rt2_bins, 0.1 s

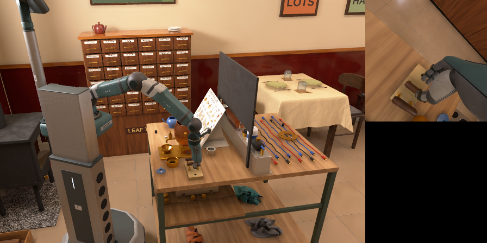R 115 -610 98, 53 28 -80, -71 -37 -60, 29, tips 15 25 124, 21 68 125, 4 69 125. Base. Camera -1167 -1005 974, 85 31 -43, 34 -94 -1

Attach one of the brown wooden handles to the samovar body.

0 128 128 128 128 128 128 170 128 128 128 128 128 128 128 128 128 128 128 128
